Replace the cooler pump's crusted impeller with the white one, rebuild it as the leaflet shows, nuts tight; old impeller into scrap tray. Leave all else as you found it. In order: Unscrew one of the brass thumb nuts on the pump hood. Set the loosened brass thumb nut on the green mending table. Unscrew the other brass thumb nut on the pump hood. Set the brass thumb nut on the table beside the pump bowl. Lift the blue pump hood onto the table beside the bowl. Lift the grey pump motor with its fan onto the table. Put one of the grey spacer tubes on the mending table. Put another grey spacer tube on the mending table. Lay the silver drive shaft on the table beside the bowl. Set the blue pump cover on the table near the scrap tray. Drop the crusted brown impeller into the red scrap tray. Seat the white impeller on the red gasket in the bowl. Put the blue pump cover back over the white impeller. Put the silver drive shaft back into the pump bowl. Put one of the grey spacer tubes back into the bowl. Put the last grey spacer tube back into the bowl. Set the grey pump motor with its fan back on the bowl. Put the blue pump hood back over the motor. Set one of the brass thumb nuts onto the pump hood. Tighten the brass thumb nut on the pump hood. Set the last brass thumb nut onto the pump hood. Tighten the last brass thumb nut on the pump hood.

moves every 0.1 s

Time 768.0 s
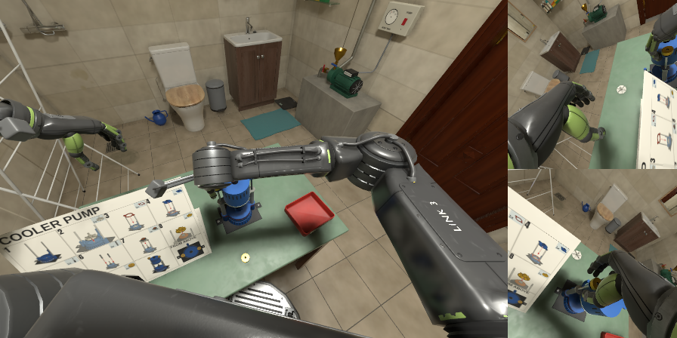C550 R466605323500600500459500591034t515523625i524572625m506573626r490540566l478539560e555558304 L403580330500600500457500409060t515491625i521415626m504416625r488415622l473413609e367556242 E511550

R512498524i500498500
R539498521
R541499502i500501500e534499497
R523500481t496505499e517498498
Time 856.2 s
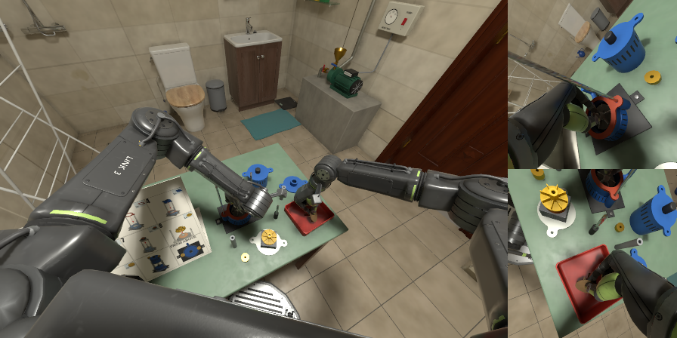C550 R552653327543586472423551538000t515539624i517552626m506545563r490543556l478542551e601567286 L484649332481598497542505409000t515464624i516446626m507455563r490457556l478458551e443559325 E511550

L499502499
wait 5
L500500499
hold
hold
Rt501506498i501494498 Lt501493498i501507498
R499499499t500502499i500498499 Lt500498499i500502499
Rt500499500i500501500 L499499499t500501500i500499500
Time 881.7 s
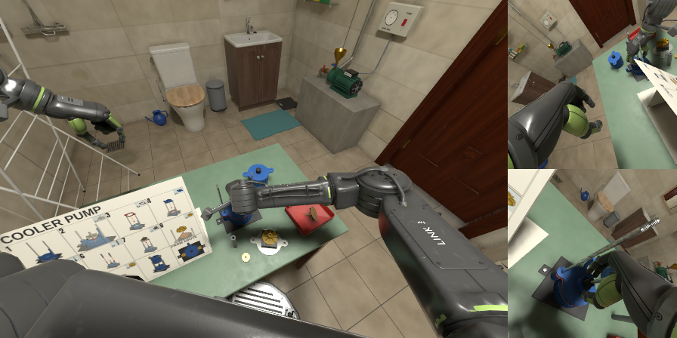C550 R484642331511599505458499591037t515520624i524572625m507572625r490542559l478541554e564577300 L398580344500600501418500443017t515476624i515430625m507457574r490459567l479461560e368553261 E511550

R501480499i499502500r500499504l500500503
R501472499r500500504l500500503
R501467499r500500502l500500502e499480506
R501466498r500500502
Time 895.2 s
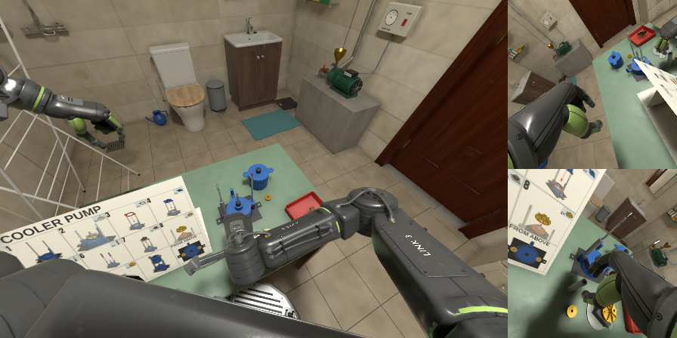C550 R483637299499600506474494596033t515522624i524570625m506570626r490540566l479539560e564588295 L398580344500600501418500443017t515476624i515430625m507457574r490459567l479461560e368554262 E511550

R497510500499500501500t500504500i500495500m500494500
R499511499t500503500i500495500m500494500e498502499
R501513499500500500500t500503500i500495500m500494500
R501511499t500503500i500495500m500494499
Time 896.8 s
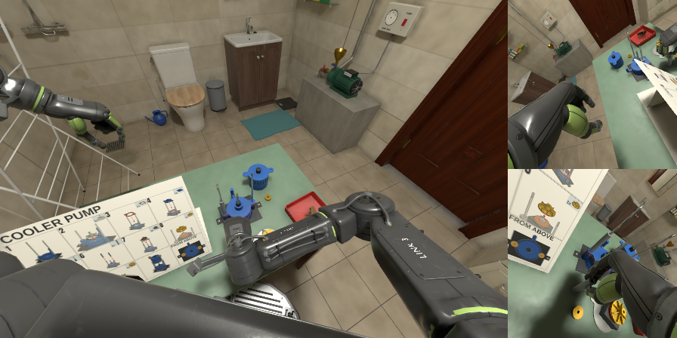C550 R482644299498600505474494597007t514534624i524556626m506555625r490540562l479539556e564591294 L398580344500600501418500443017t515476624i515430625m507457574r490459567l479461560e368554262 E511550

R501498499l501500498
R501495499r500500497l500500498
R502488500
R504480503i498491497r500501497l500500498
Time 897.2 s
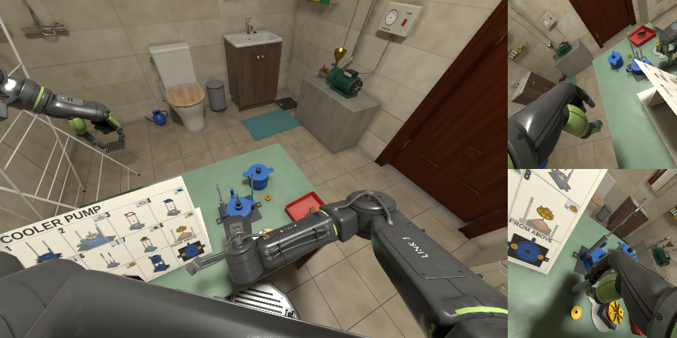C550 R483641299498600505474494597006t514533624i524555626m507554625r490540559l479539554e564590294 L398580344500600501418500443017t515476624i515430625m507457574r490459567l479461560e368554262 E511550

R508469510e507481509
R512458516500499500500t503514496r500501498l500501498
R514453518500497500500
R515451518500496500500
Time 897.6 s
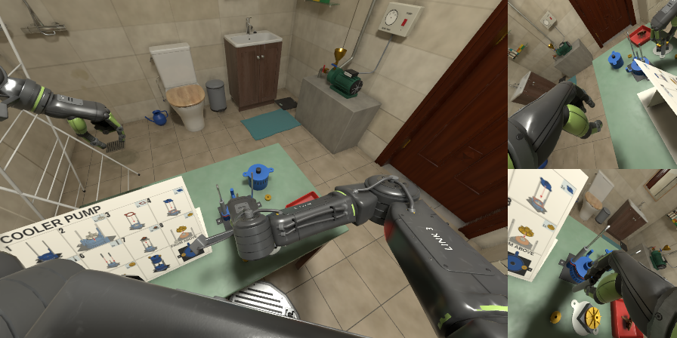C550 R487623306498600505472494596006t514533624i525555626m507554625r491541557l479540552e569581298 L398580344500600501418500443017t515476624i515430625m507457574r490459567l479461560e368554262 E511550

R513449518500496500500r499501499l500501499e517466508
R511449517500496500500e514465507
R510449518500496500500e512468504
R509449520500496500500r500502499l500501500e512468503
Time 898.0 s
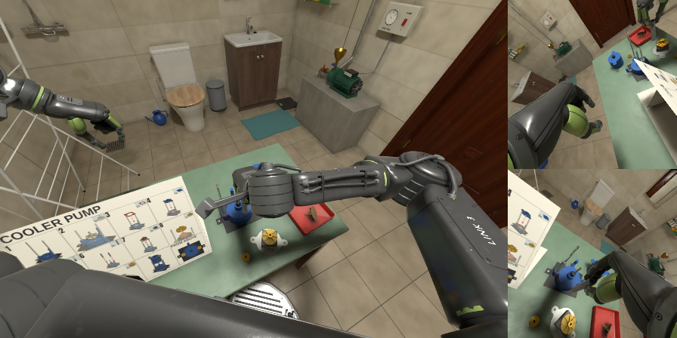C550 R492601315498600505466495594006t514533624i525555626m507554625r490542556l478541551e577567300 L398580344500600501418500443017t515476624i515430625m507457574r490459567l479461560e368554262 E511550

R509452525500495500500
R509457529500496500500
R509461535500496500500
R509469536500496500500
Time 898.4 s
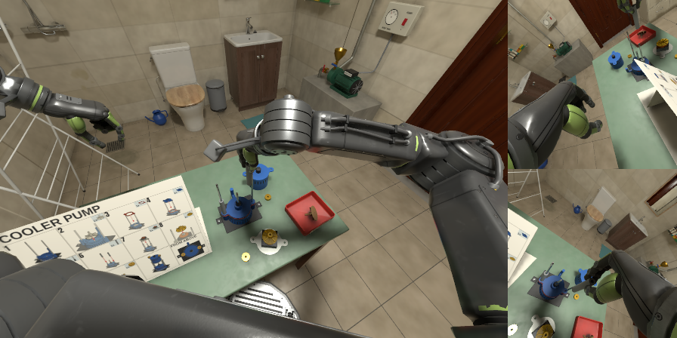C550 R495583329498600504460495592006t514533624i525555626m507554625r490543556l478542551e581555300 L398579344500600501418500443017t515476624i515430625m507457574r490459567l479461560e368554262 E511550

R508479530501497501500
R506490522
R504501511
R502508502
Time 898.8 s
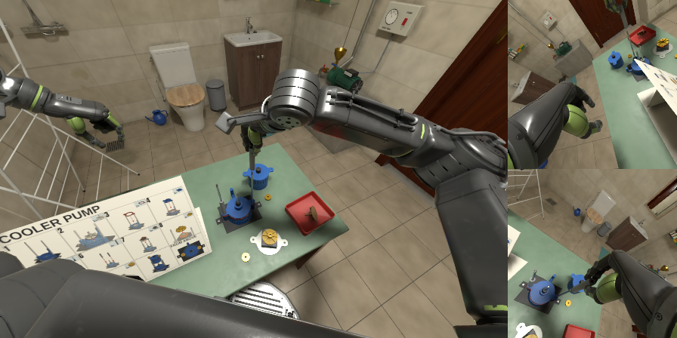C550 R497580337497600505459494591006t514533624i525555626m507554625r490543556l478542551e583553300 L398579344500600501418500443017t515476624i515430625m507457574r490459567l479461560e368554261 E511550

R501507498500500500500
Rt504514496
R501500499
hold
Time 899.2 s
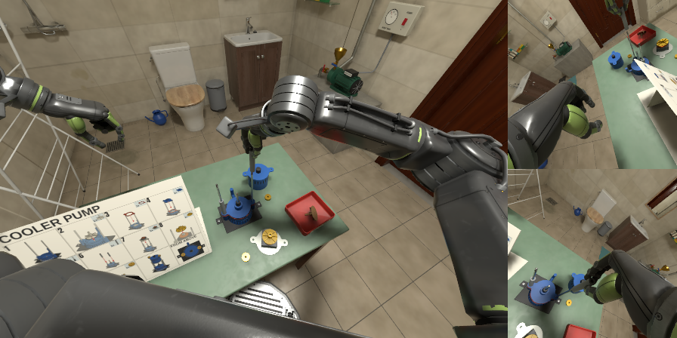C550 R497582337497600505458494591006t515533624i525555626m507554625r490543556l478542551e583554300 L398579344500600501418500443017t515476624i515430625m507457574r490459567l479461560e368554262 E511550

hold
R500502500
R499504501
R499506500
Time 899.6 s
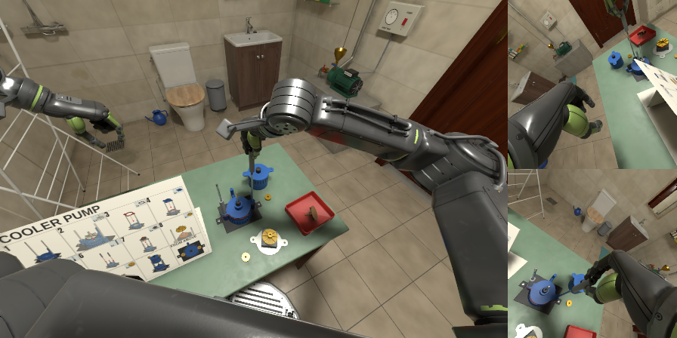C550 R497583338497600505458494591006t515533624i525555626m507554625r490543556l478542551e583555300 L398579344500600501418500443017t515476624i515430625m507457574r490459567l479461560e368554262 E511550

R500506499
R501506499
R501505499t503512496i498492497m499495498
R501503499t503510497i498494497m499496498
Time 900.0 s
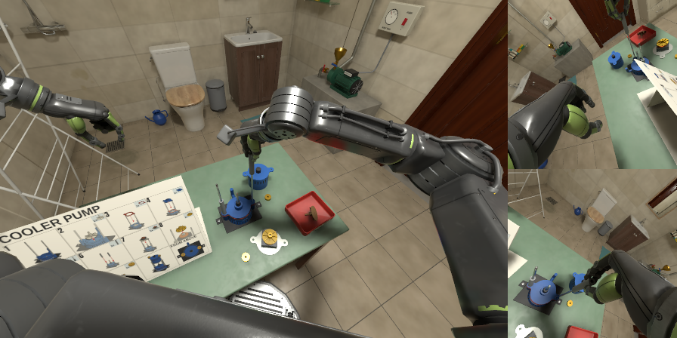C550 R497586338497600505458494591006t515533624i525555626m506554625r490543556l478542551e583557299 L398579344500600501418500443017t515476624i515430625m507457574r490459567l479461560e368554262 E511550

hold
hold
Ri498493498m500497499
R501500498
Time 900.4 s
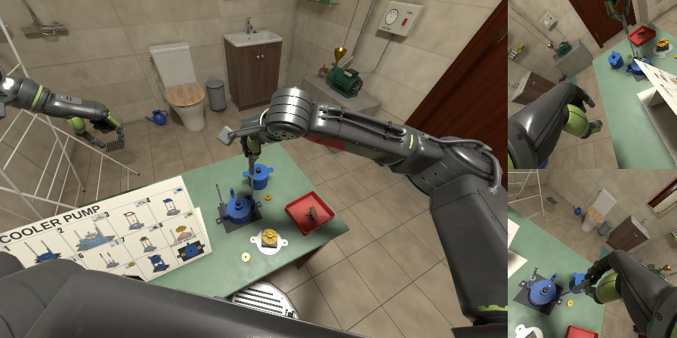C550 R497586338497600505458494591007t516533624i524556626m506554625r490543556l478542551e583557299 L398579344500600501418500443017t515476624i515430625m507457574r490459567l479461560e368554262 E511550

R501506499e502502499
R502515499500500501500e503505498
R502523499500500502500e502514497
R502531499499500503500e504523495
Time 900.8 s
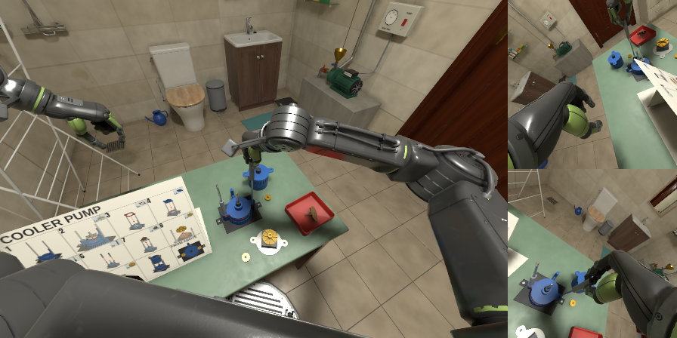C550 R497595338495600504459494591007t516533624i524556626m506554625r490543556l478542551e584561298 L398580344500600501418500443017t515476624i515430625m507457574r490459567l479461560e368554261 E511550

R502537500497499507500e508528491
R503543500495499511500t501509497i498492497
R503545500494499514500
R503544501494499514500
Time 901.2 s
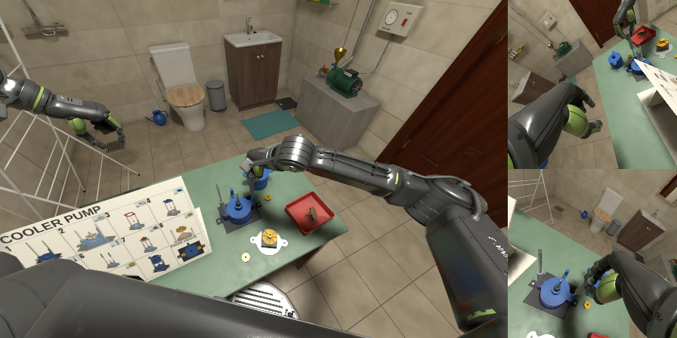C550 R497614338479598496458495591007t515532624i524555626m506554625r490543556l478542551e589575293 L398580344500600501418500443017t515476624i515430625m507457574r490459567l479461560e368554261 E511550

R503541500494500513500
R502537500495500512500t502511497
R501528500t502512497m500496498e503516490
R501519499500500503500t502514496i498492497m500495498e500507496
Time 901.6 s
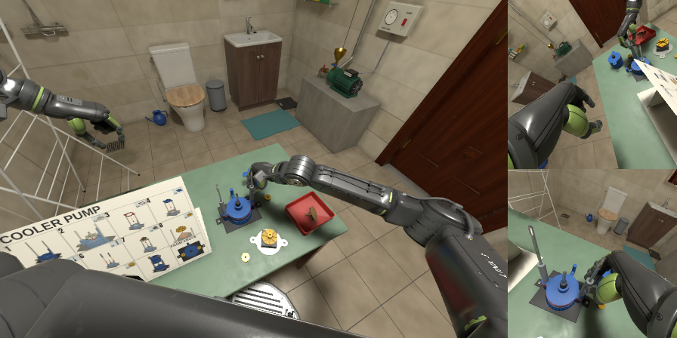C550 R497628338467594491458494591007t515532624i525555626m506554625r490543556l478542551e592586286 L398580344500600501418500443017t515476624i515430625m507457574r490459567l479461560e368554261 E511550

R500512499e498505498
R500509499t502515496i497491497e497506498
R500505499
hold
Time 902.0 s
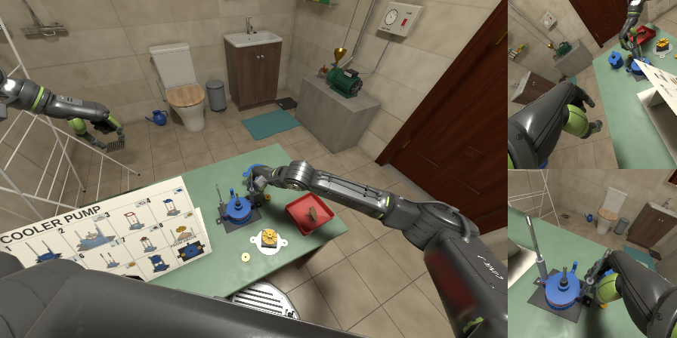C550 R497632338467594491458494591007t515533624i524555626m506554625r490543556l478542551e592588285 L398580344500600501418500443017t515476624i515430625m507457574r490459567l479461560e368554262 E511550

hold
R500499499499500500500t501507498i499495498m500497499
R500498499t500499500i500499500m500499500
Rt500498500i500502500m500502500
Rt500496500i500504500m500505500
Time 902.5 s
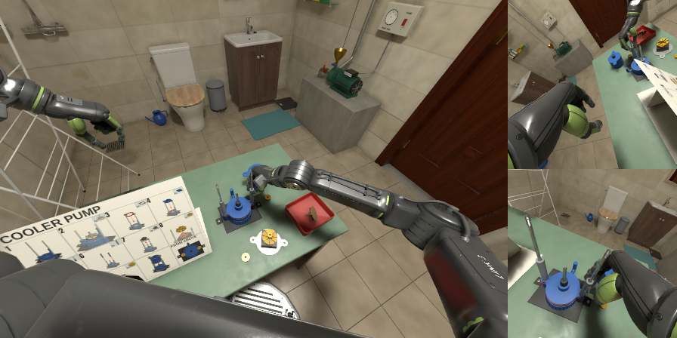C550 R497632338467594490458495591009t514531624i524556626m506554625r490543556l478542551e592587285 L398580344500600501418500443017t515476624i515430625m507457574r490459567l479461560e368554262 E511550

R501498499t500491500i501514499m500514500r500499502l500499501
R501496499t501478500i500523499m500525500r500498505l501498505
R501490499t501470500i500530500m500530501r500499504l500499503
R502483499t500478500i499525500m500525500r500498506l501499505
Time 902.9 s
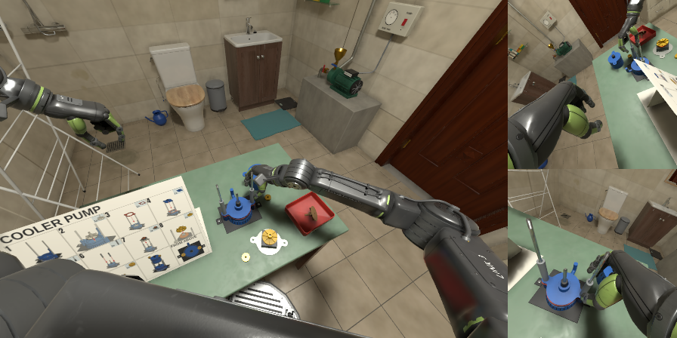C550 R497630338467594490458495591053t515511625i525579626m506579626r490542560l478540555e592587285 L398580344500600501418500443017t515476624i515430625m507457574r490459567l479461560e368554261 E511550

R504482499501501499500t500489499r500499505l501499504
R508485498501503498500l501499504
R518487495500506495500r500500502l500500502
R528487491500509491500r500500502l500500501
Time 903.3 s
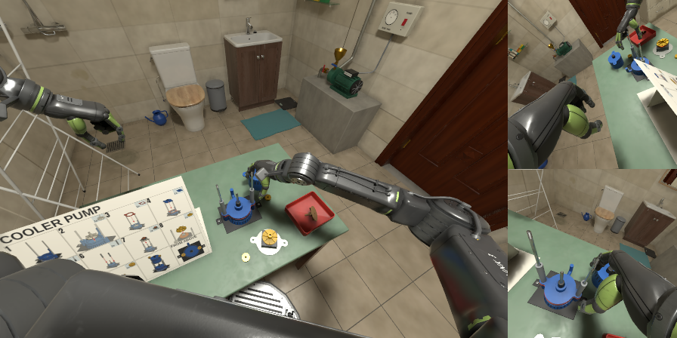C550 R501624338470595493462495593078t515500624i524593626m506593625r490541565l479539559e595584285 L398580344500600501418500443017t515476624i515430625m507457574r490459567l479461560e368554261 E511550

R531490483501511489500
R529496475501511489500
R523503466500512488500e506498496
R515510460500513487500e497505500
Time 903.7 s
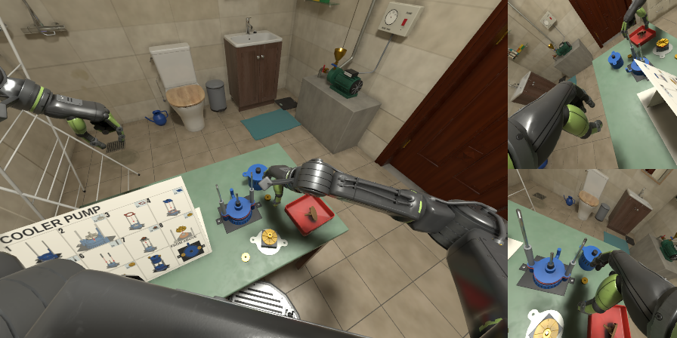C550 R513622328485599497478499598078t515500624i524593626m506593625r490541566l479539559e600582282 L398580344500600501418500443017t515476624i515430625m507457574r490459567l479461560e368554262 E511550

R506517460500512487500e485512505
R499523461500512487500e475519508
R495527464501513487500e467523509
R493530466501513488500
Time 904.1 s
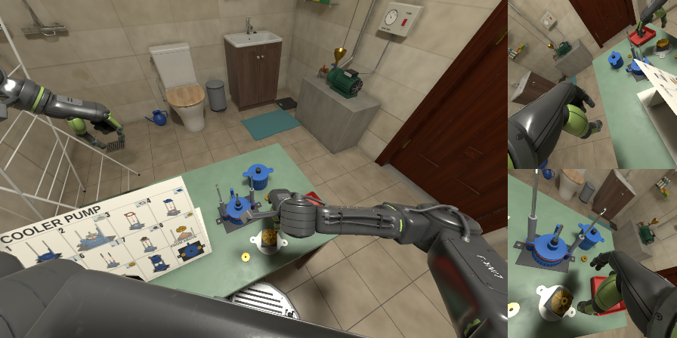C550 R515631312503600500498500600078t515500624i524593626m506593625r490541566l479539559e591589285 L398580344500600501418500443017t515476624i515430625m507457574r490459567l479461560e368554262 E511550

R493529473500510490500
R494526480500507492500
R497521489500504496500
R499516495
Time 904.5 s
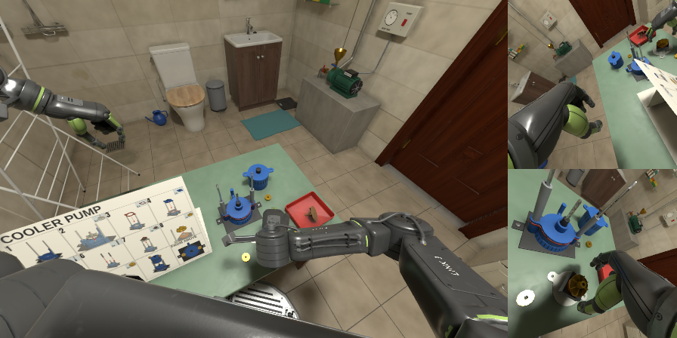C550 R513643304514599499509499600078t515500624i524593626m506593625r490541566l479539559e581598284 L398580344500600501418500443017t515476624i515430625m507457574r490459567l479461560e368554262 E511550

R501509498
hold
hold
hold
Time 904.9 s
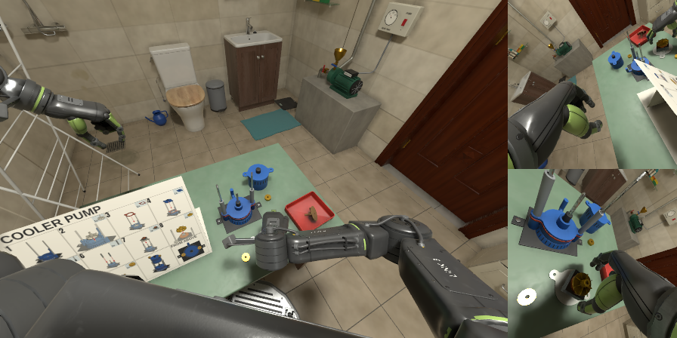C550 R513645304514599499509500600078t515500624i524593626m506593625r490541566l479539559e581599283 L398580344500600501418500443017t515476624i515430625m507457574r490459567l479461560e368554262 E511550

R499504498t500507501i500497500m500495500
R498509497500500499500
R499515498t500506500i500497500m500495500e496503500
R500519499500500500500i500497500m500495500
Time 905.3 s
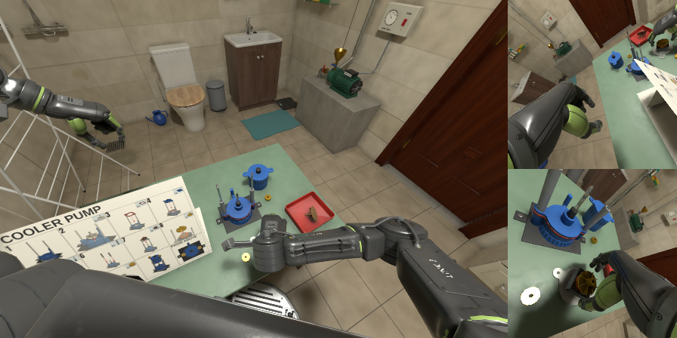C550 R512650303515599499509500600067t515507625i524590626m506588625r490541566l479539559e580600283 L398580344500600501418500443017t515476624i515430625m507457574r490459567l479461560e368554262 E511550

R501519499t500503500i500496500m500495500
R501515498t500504500m500495500
R501508499t500504500i500496500m500495500
Rt500503500i500496500m500495500
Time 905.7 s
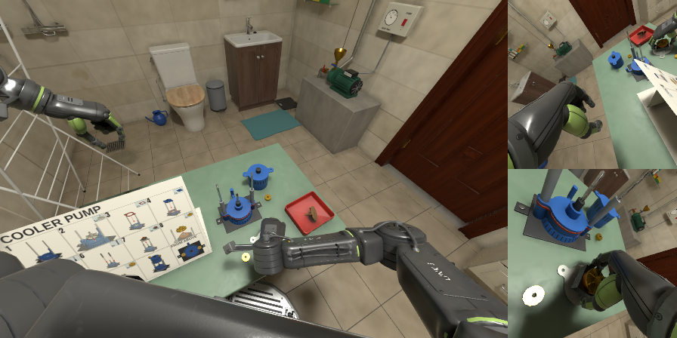C550 R512656303514599499509500600058t515511624i524585626m506581625r490541566l479539559e580602281 L398580344500600501418500443017t515476624i515430625m507457574r490459567l479461560e368554262 E511550

Rt500504500i500496500m500495500
Rt500504500i500496500m501500500
Rt500504500i500495500
Rt500499500
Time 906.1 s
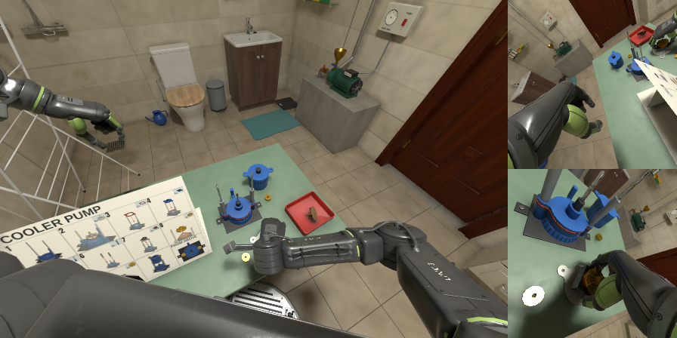C550 R512656303514599499509500600053t515513625i524580626m507581626r490541566l479539559e580602281 L398580344500600501418500443017t515476624i515430625m507457574r490459567l479461560e368554262 E511550

Ri500495500
Rt500508499i499496499m499495499r500500499
Rt501525495i499488498m499487497r500500497l500500498
Rt503539489i498481496m499481494
Rt504542487i498479496m500480494r500500497l501500497
R500495499t504542486i498477495m499478493r500500497
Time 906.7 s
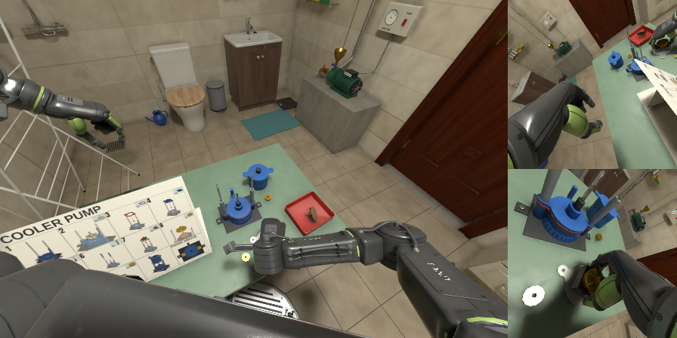C550 R512656303514599499509500600048t515516624i524579625m506579625r490541563l479539557e580602281 L398580344500600501418500443017t515476624i515430625m507457574r490459567l479461560e368554262 E511550

R500487499r500500497l501501498
R498476501r500500497l501501498
R493462504r500500497l500500498e491488515
R486450507500499500500l500500498e483484520
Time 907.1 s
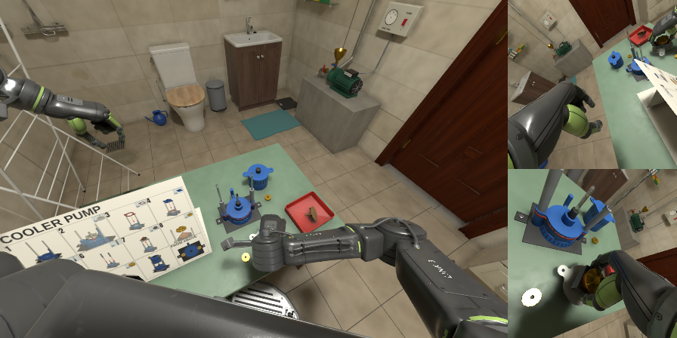C550 R511647304514599499509500600047t515516624i523578625m506578625r490540560l479540554e578599284 L398580344500600501418500443017t515476624i515430625m507457574r490459567l479461560e368554262 E511550

R480446510500496500500r500501497l500500498e479481522
R477447510500492500500e478476523
R478448509500489500500e482462528
R480447509500487500500r499501499l500501499e486446531
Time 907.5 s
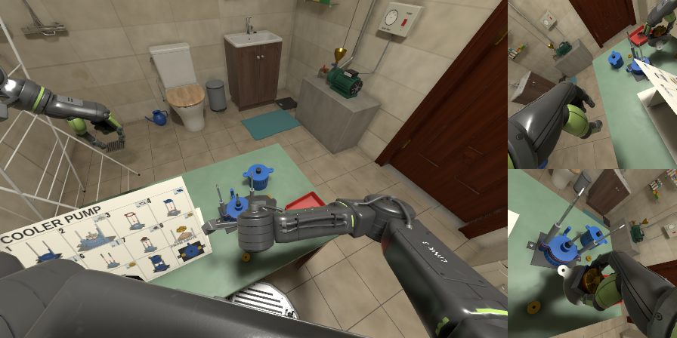C550 R502626308514599500499500600047t515516624i523578625m506578625r490541557l479540552e571588294 L398580344500600501418500443017t515476624i515430625m507457574r490459567l479461560e368554261 E511550

R482446510500486500500e491436529
R483446513500486500500e493432522
R483449519500486500500t503542486m500479494r500501499l500501499e496433514
R482452525500487501500e498447507
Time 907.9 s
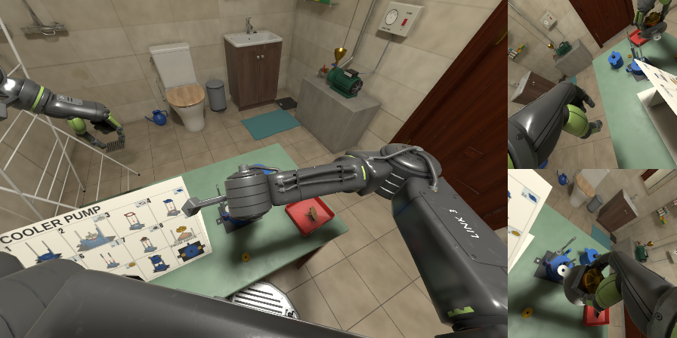C550 R493604315515599503478501598047t515516624i523578625m506578625r490542557l478541551e568560303 L398580344500600501418500443017t515476624i515430625m507457574r490459567l479461560e368554261 E511550

R481458531500487501500e496466503
R481466533500487501500e493480502
R485477528500490501500e493489501 Le499499500
R489487520501493501500e493496501
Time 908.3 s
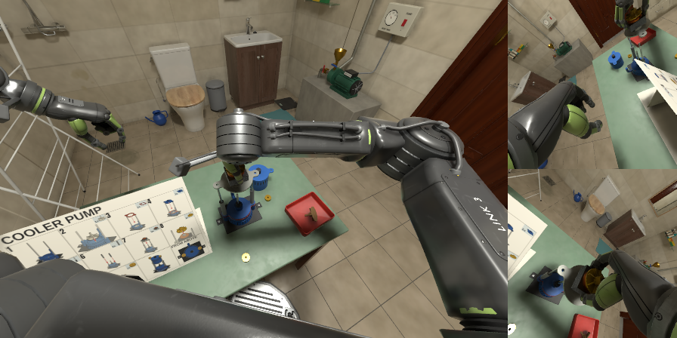C550 R485591328514599504461501592047t515516624i524578625m506578625r490543556l478542551e566550304 L398581344500600501418500443017t515476624i515430625m507457574r490459567l479461560e368554261 E511550

R495498510e496502501
R499506502e498505500 Le501501502
R501506499e499504501
Re499501500
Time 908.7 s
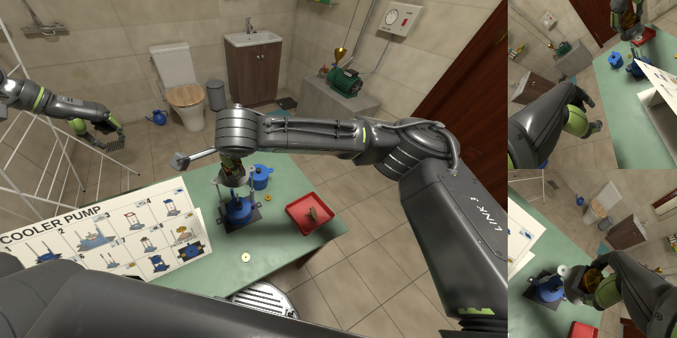C550 R484592331513599506458500591047t515516624i524578625m506578625r490543556l478542551e565551304 L398580344500600500418500443017t515476624i515430625m507457574r490459567l479461560e368554261 E511550

R501497499
R501498499500500500500
R501498499t502542485
R502503499
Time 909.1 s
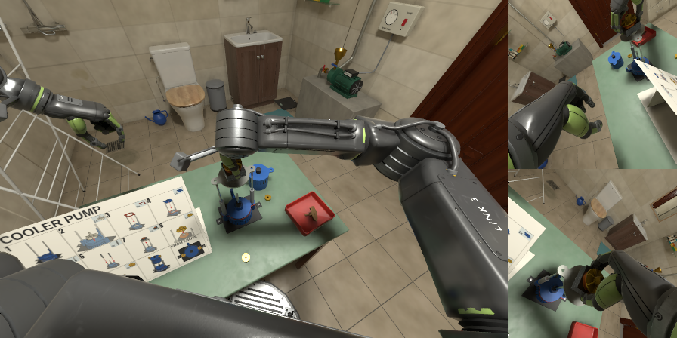C550 R484592331513599506458500591047t515516624i524578625m506578625r490543556l478542551e565551304 L398580344500600501418500443017t515476624i515430625m507457574r490459567l479461560e368554261 E511550

R502508499
R502509499500500499500
R501506499
R500505499
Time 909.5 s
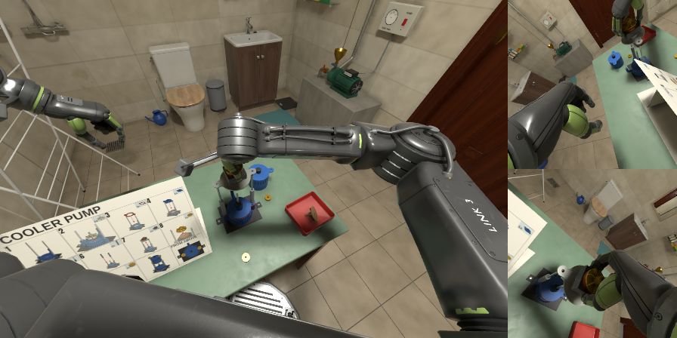C550 R484597331514599506458501591047t514516624i524578625m506579625r490543556l478542551e565553304 L398580344500600501418500443017t515476624i515430625m507457574r490459567l479461560e368554261 E511550

R500504498
R502503499
R502499499
hold
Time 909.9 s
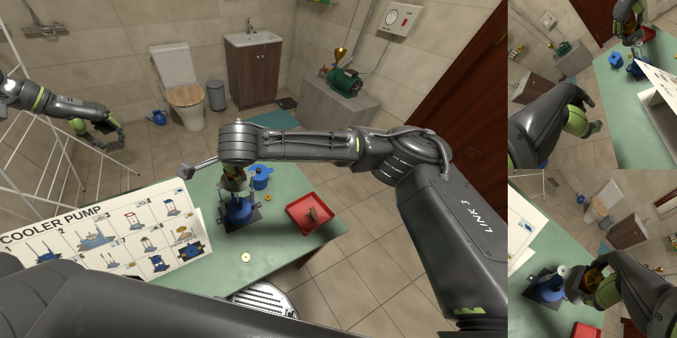C550 R484599331514599506458501591047t514516624i524578625m506579625r490543556l478542551e565555304 L398580344500600501418500443017t515476624i515430625m507457574r490459567l479461560e368554261 E511550

hold
R501504498
R501512498
R501520499
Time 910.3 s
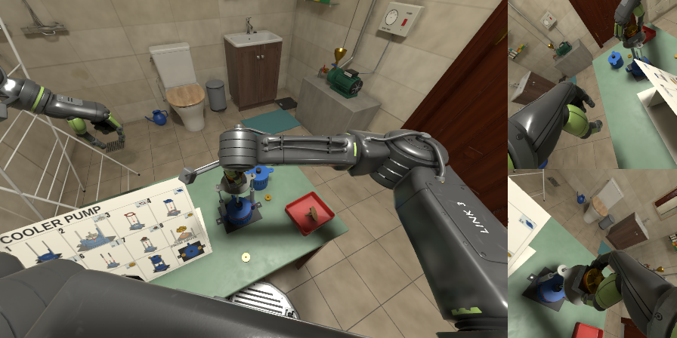C550 R484603331514599506458501591047t514516624i524579625m506579625r490543556l478542551e566557304 L398580344500600501418500443017t515476624i515430625m507457574r490459567l479461560e368554261 E511550

R501525499
R501528498e500516498
R501528498e500515498
R501522498e497510499
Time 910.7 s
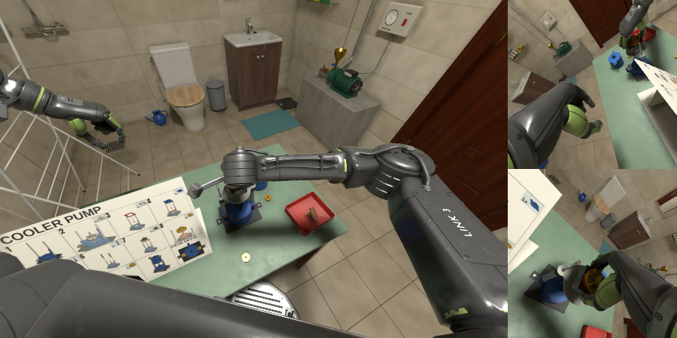C550 R484616331514599506458501591047t514516624i524579625m506579625r490543556l478542551e566564303 L398580344500600501418500443017t515476624i515430625m507457574r490459567l479461560e368553261 E511550

R500515498
R500508499
R501506499
R501502499
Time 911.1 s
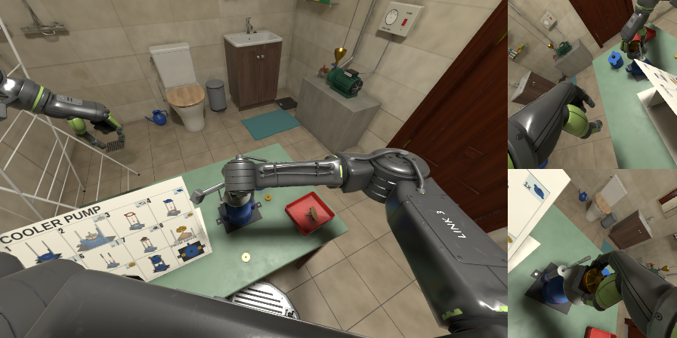C550 R484621331514599506458501591047t514516624i524578625m506579625r490543556l478542551e565566303 L398580344500600501418500443017t515476624i515430625m507457574r490459567l479461560e368554261 E511550

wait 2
R501499499t501522495i499488498m500488497
Rt501500500i500499500m500499500
Rt500498500i500502500m500502500
R501497498t500497500i500505500m500505500
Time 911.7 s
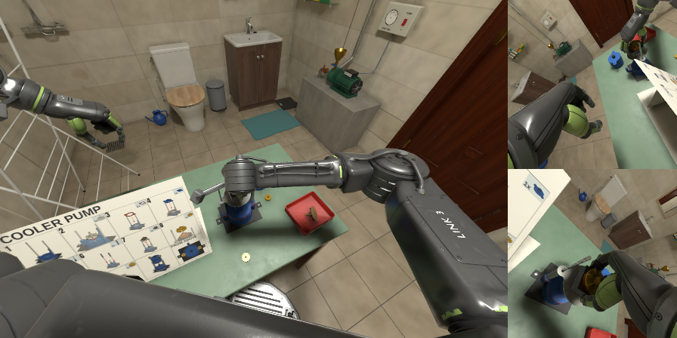C550 R484621332514599506458501591051t515513624i524579625m506580626r490543556l478542551e565567303 L398580344500600501418500443017t515476624i515430625m507457574r490459567l479461560e368554261 E511550

R501490498t500490499i500511500m500511500r500499502l500499501
R501482499t500489500i500512500m500511500r500497503l501497503
R501475501t500493500i500505500m500504500r500498506l500499504
R501471504t500499500i500499500r500499504l500499503
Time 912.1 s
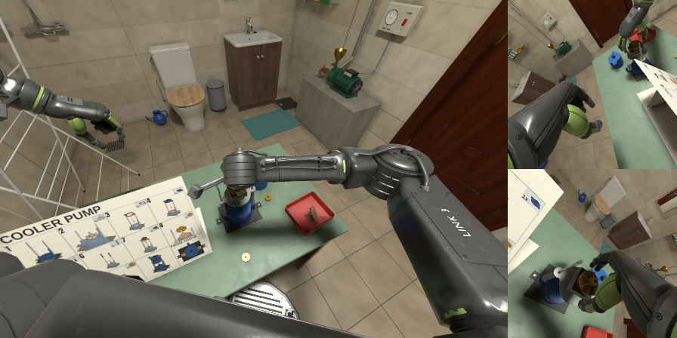C550 R484614332514599506458501591072t515503624i524591625m506590626r490540559l478540554e565563303 L398580344500600501418500443017t515476624i515430625m507457574r490459567l479461560e368554261 E511550

R501467515t500502500r500500503l500501504e497480503
R503468526499500501500i500498500r500500502l501499504e499480502
R508474534499502502500r500500502l501499504e501486501 Le500499502
R513485538499504503500r500500502e504492500
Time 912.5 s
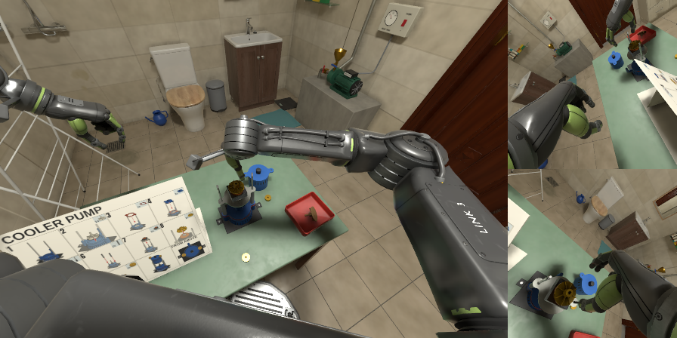C550 R485602342513599505459501591068t515505624i524588625m506588626r490540563l479539558e566556304 L398580344500600501418500443017t515476624i515430625m507457574r490459567l479461560e368554261 E511550

R519499538499505504500r500500502
R523509537500506504500r500500502
R525522533500506504500
R524530529500506504500
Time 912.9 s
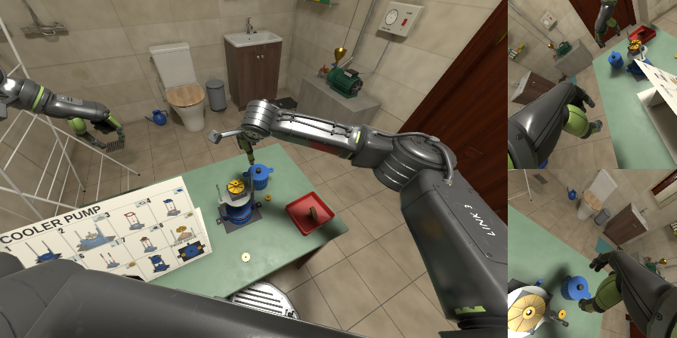C550 R494605358508600502467501594068t515505624i524588625m506588626r490540565l479539559e570559303 L398580344500600501418500443017t515476624i515430625m507457574r490459567l479461560e368554261 E511550

R522538524499506504500
R520542520499506504500
R516542515500506504500e501522495
R512540510500505504500e499520495
